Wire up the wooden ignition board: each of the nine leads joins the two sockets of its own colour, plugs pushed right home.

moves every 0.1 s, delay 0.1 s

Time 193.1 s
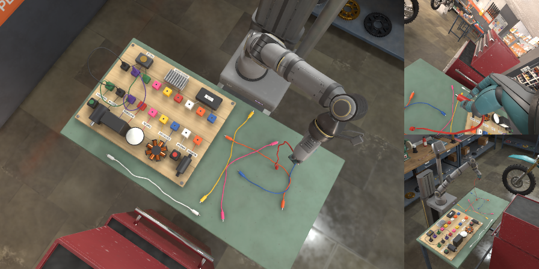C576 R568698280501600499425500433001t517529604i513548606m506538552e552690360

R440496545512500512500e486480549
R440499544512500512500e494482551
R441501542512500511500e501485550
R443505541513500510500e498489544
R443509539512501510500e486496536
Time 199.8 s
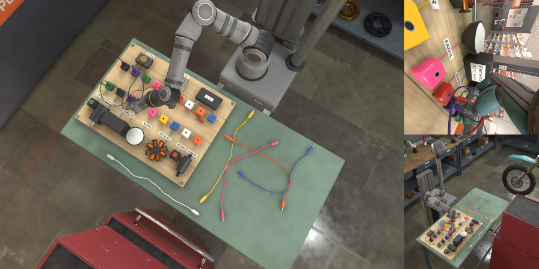C576 R433777351452568555426503432002t513528604i513548606m506538552e503714411

R514494496
R513497496
R508499498
hold
hold
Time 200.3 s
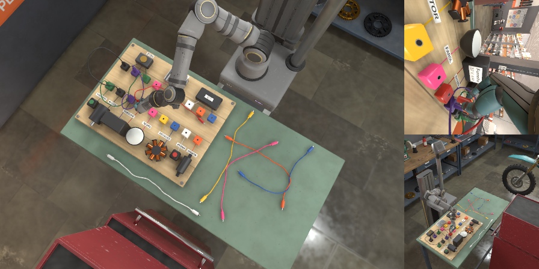C576 R437774350452568555426503432002t513528604i513548606m506538552e505712411

hold
hold
hold
hold
hold
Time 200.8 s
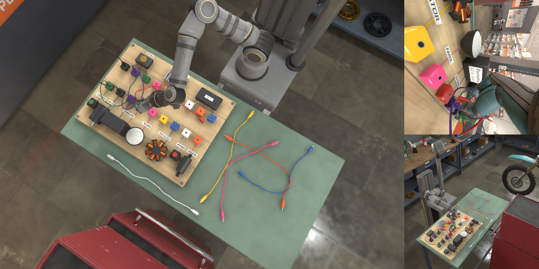C576 R438774350452568555426503432002t513528604i513548606m506538552e505712411

hold
R501503500499501502500
R501506500498501504500e497506502
R501508499498501505500
R501508499
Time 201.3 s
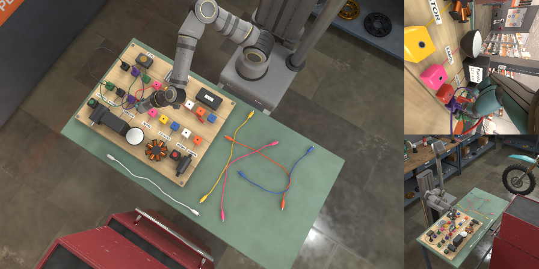C576 R438775350451567555426501433002t513528604i513548606m506538552e505712411

R500507499t501508498i502489496
R500506500
R500506500
R501505501500498500500
R501505501500492500500
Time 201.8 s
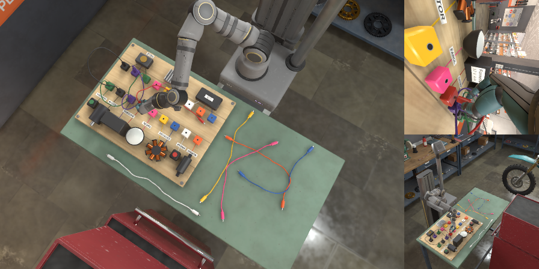C576 R438778350449566555426498433003t514527604i514548605m506538552e504714411

R502506502500484500500t501511497
R502506503500478499500t502513496i502488495e510499527
R502505504500475499500t503515495i503486494
R501505504500475499500t503516495i503483493
R501505504500475499500t504518494i503481492
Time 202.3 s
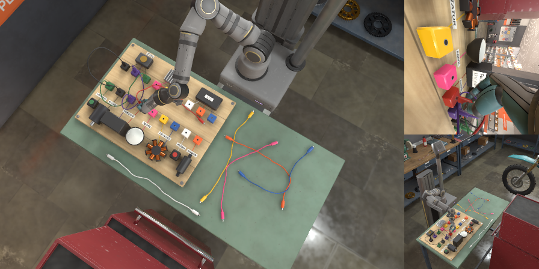C576 R438779350439566544440498420002t512528604i514548605m506538552e507713417

R502505504500475500500t504519493i503479491
R501505504500478500500e512502523
R500505502500491499500i504479490e504504511
R499505500500506499500e495505497
R498505498500518499500e488505485
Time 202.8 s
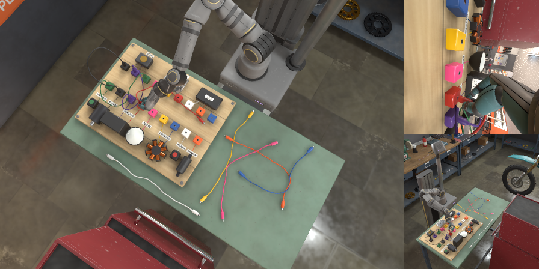C576 R439779350429566524466498406001t513529604i513548606m506538552e512712426

R498505498500523499500e485505478
R498506498500525499500e484506474
R498506498500526499500e484507471
R498506498501526499500e484508469
R498505498501524499500e486508471
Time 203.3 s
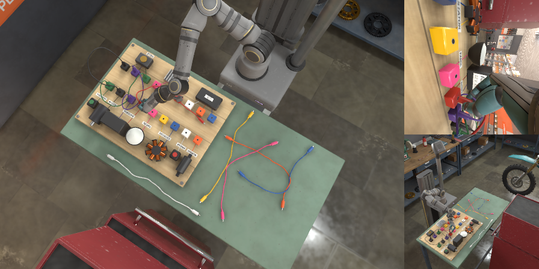C576 R438780350438566542442497418001t512529604i513548605m506538552e507714419

R499505500501511499500
R500506502500497499500t506519493i504480491
R501505503500491499500
hold
hold
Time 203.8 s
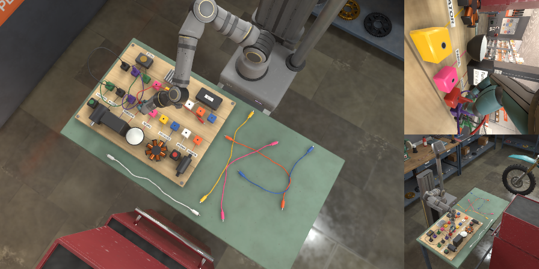C576 R438780350444566549433498426001t512529604i513548605m506538552e505714414

R499506501
hold
hold
R499506502500492499500t507527487i506473485
R500507503500485499500t507529485i506471483e507501519
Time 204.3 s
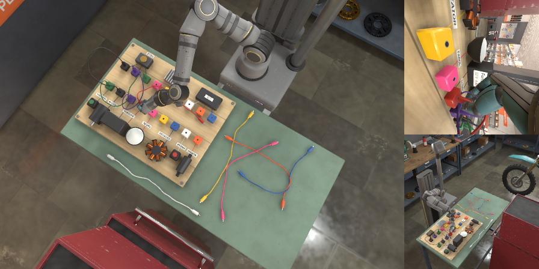C576 R438780350442566547435497424001t512529604i513548605m506538552e505714415

R500507504501478499500t508530485i507471483e511500527
R500507504500476499500
R500507504500474499500
R500507504500477499500t507529485
R500505502500489500500
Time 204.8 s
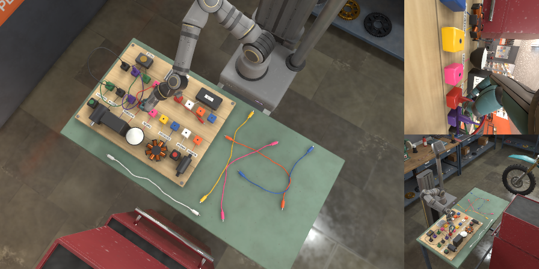C576 R438781350431566529459498409001t513529604i513548605m506538552e509713423

R499505500500505500500e496505498
R499506498500517499500e488507486
R498506498500523499500e485507479
R498506498500525499500e484507474
R498506498500523499500e485507474
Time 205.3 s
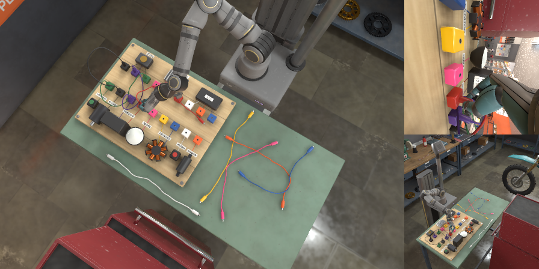C576 R438781350434566535451497413000t513530604i513548605m506538552e509714423

R499506500501511499500e493504489
R500506502501496499500e501502505
R500506503500484499500
R500506504500479499500
R500505503500483499500
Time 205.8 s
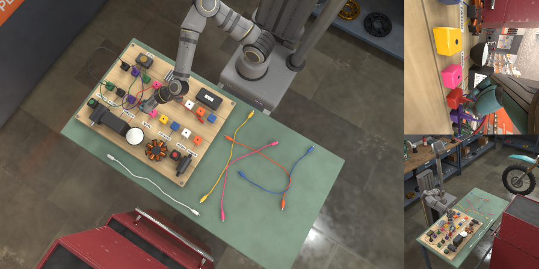C576 R438781350435566538447498415001t512530604i513548605m506538552e507715420

R500503502t507522490i505477488
R499501501t502508498i502491497
R499500500t499499500i500500499
Rt499498500i500501500
R499500500t499498500i500501500
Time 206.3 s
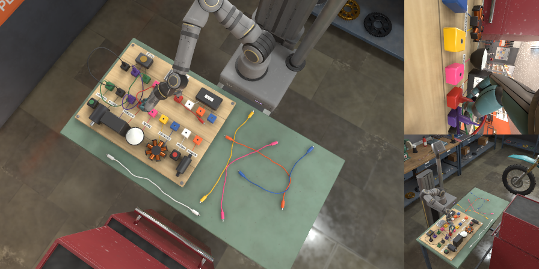C576 R438781350432567530458498409003t513529604i513550605m506538552e510713424

Rt500498500i500501500
R499499500t500495500i500505500m500500501
Rt500493500i499508499m500500502
Ri499506500m500499506
Rt501497500i500503500m500500505
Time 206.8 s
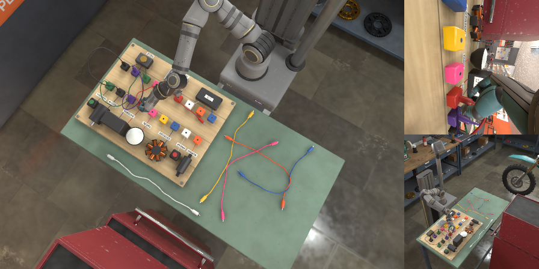C576 R438781350432567530458498409012t512522604i513557605m506538554e510713424

R501499499t500498500i500502500m500500505
R504496498
R508492496e503496501
R511488495m499500502
R514485494
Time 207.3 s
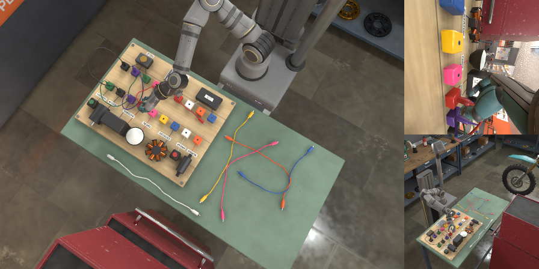C576 R440779350432567530458498409016t512520604i513560605m506537560e510712424

R518482492
R519480492m500500501
R516483493
R510489496m500500501
R505495497
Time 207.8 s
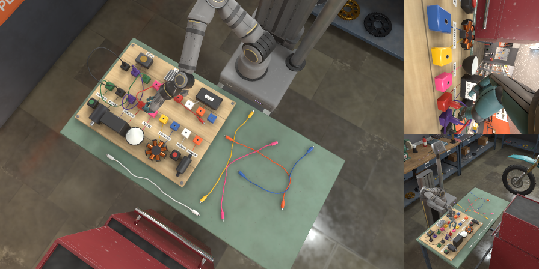C576 R446772347432567530458498409016t512520604i513560605m505537562e514707423

hold
hold
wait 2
R501496499e501500502
R503491498e504497501
R507483497e509491501
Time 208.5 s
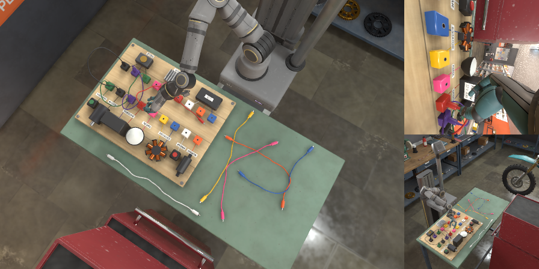C576 R447771346432567530458498409016t512520604i513560605m505537562e515705423

R511476496500500499500e514485500
R517469494498502495500e519481499
R523467492496503490500e521481500
R529469491493505485500e519484502
R534474491491507481500e515490506
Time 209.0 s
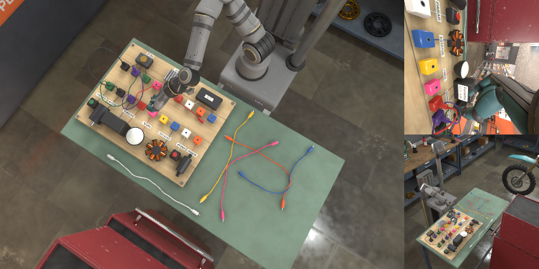C576 R453761344437571530456498410016t512520604i513560605m505537562e520700423

R537480491490508479500e509497508
R539485492489508478500
R540490492489508478500
R541494492488508479500
R542497493488508479500
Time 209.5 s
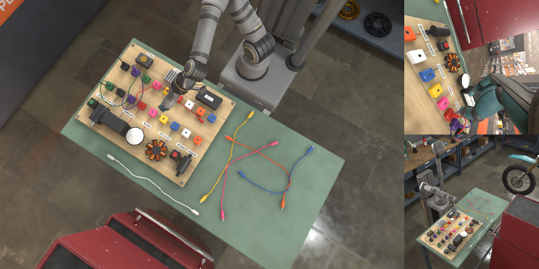C576 R468755341462590523446499416016t512520604i513560605m505537562e524698426

R542499493487507479500
R542502494487507479500
R541504494486508480500
R541507494486508480500
R540510494485508481500
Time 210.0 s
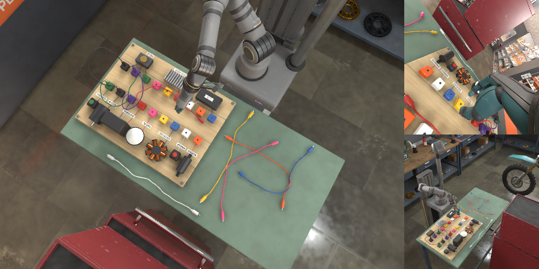C576 R486755337489599507437499422016t512520604i513560605m505537562e524702431

R537515494485507481500
R532519495486507483500
R523518496489506486500e502510512
R515514498491504490500e503507509
R508509499495502494500
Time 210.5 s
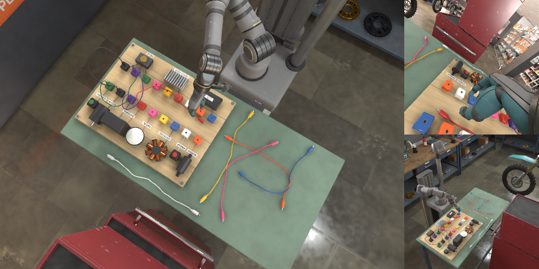C576 R500761334511599488430500429016t512520604i513560605m505537562e525708437

R504506499
hold
R501502499
hold
hold
hold
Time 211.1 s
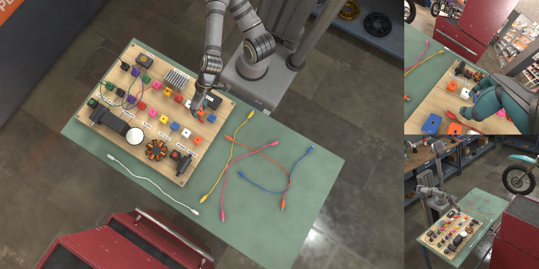C576 R502763334515598485429500429016t512520604i513560605m505537562e525708438

R500510499500499500500
R501522498501498500500
R501535498501497501500
R502542497502496502500
R502543498501496502500
R501540498501497502500
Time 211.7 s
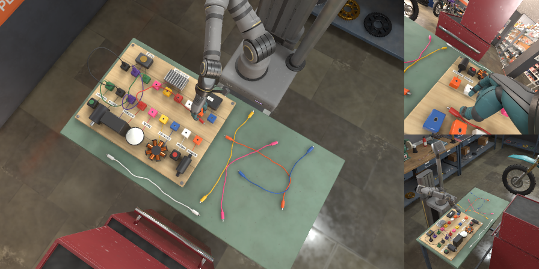C576 R502772333515598486431500428016t512520604i513560605m505537562e524707436

R501533499501498501500
R500527499
R500521500
R500516500
hold
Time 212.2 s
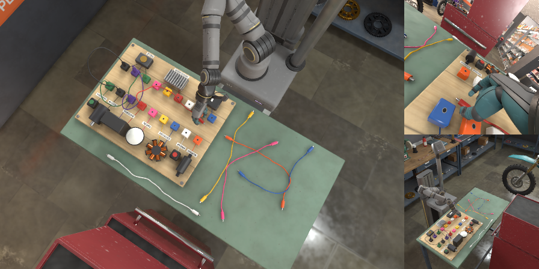C576 R502785333514598488433500426016t512520604i513560605m505537562e520706431

hold
hold
hold
hold
R500503500
R500506500t500502500i500498500
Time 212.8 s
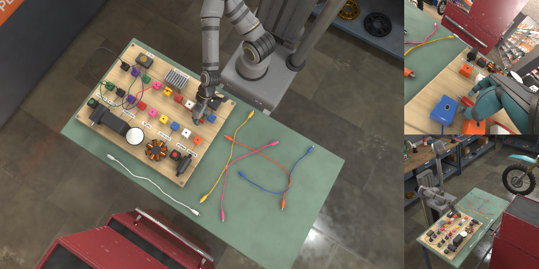C576 R503788333513598488433500426016t512520604i513560605m505537562e519707430

R500506500t500504500i500496500
Ri500496500
Ri500496500
Rt500504500i500495500
hold
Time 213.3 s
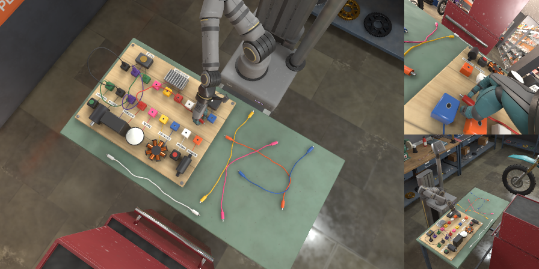C576 R503789333513598488433500425013t512521604i513556605m505537562e518707430

Rt500504500i500495500
Rt500505500i500495500
Ri501495500
Rt501506500i501494500
Rt501507500i501495500
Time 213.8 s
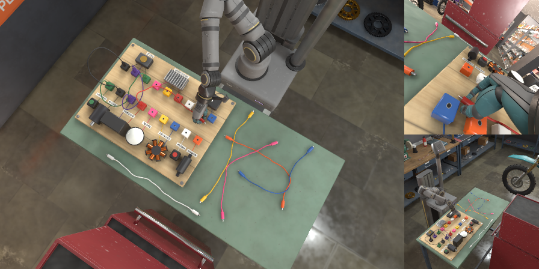C576 R503788334514598488433500425008t512522605i513549606m505537562e518707429

Rt501508500i501494500
Rt500509499
Rt501509497i500495498
Rt502517495i502488495m500500498
Rt503525491i503482491m500500497
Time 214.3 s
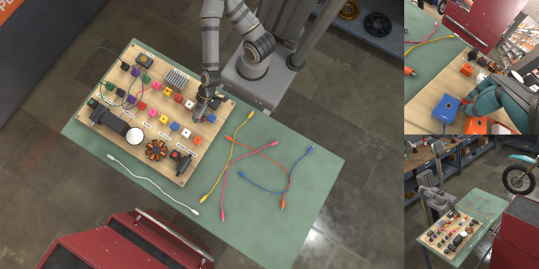C576 R503788334514598488433501426005t512523606i514544606m505537562e518707429

Rt503525491i504481491
Rt503525491m500500497
Ri503482491
Rm500500497
hold
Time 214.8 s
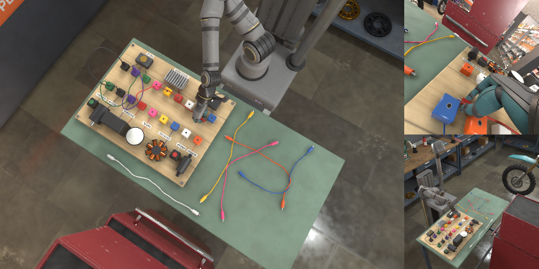C576 R503788333514598488433501425003t512524605i514544605m505537558e518707429

hold
R495500496m500500498
R492497492
R488496488
R487496486t503521493i502484493m500500498
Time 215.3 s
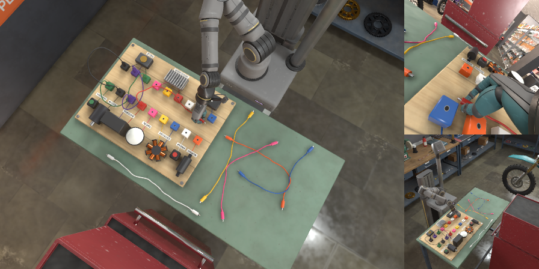C576 R502788332514598488433500426003t512525605i514544605m505537555e518707429

R487499485t503515496i501489496
R487502486t502509498i500493498
R490503490t501502500i500496499m500500501
Rt500499500i501498499
Rt500498500i501499499
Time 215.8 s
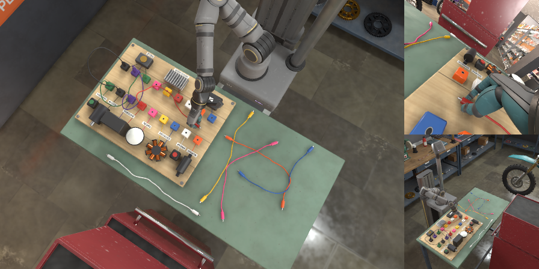C576 R497788327514598488433500425004t512525605i514546606m505537554e514707424

Rt500498499i500501499
Rt500498499i500502499
R500500499t500495500i499507500m500500501
Rt501494500i499511500m500498503
Rt501497500i499509500m500498504
